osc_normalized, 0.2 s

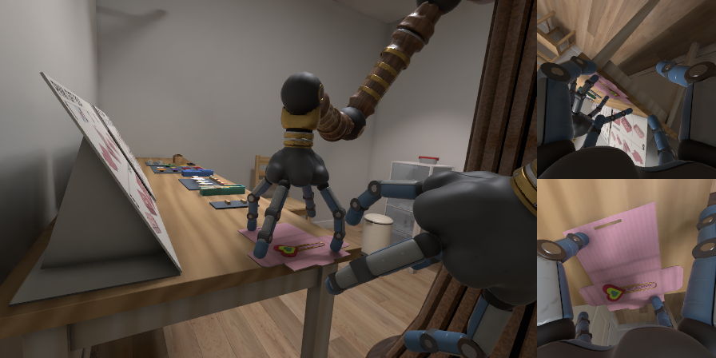R 584 -108 20, -1 0 -100, -65 76 1, 167, tips 0 -94 179, 139 0 164, 0 92 179, -138 0 164. L 567 118 49, 8 -71 -70, -8 69 -72, 140, tips 0 80 179, 80 0 179, 0 -80 179, -80 0 179. Camera 840 352 211, -39 -91 -15, -92 38 7

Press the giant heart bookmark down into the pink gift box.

[0.003, 0.002, 0.063, -0.006, -0.007, -0.005, -0.74, 0.000, 0.000, 0.000, 0.041, 0.000, -0.032, -0.002, 0.006, 0.000, -0.038, 0.000, -0.033, 0.000, 0.000, 0.000, 0.000, 0.000, 0.000, -0.43, 0.000, 0.000, 0.000, 0.000, 0.000, 0.000, 0.000, 0.000, 0.000, 0.000, 0.000, 0.000]
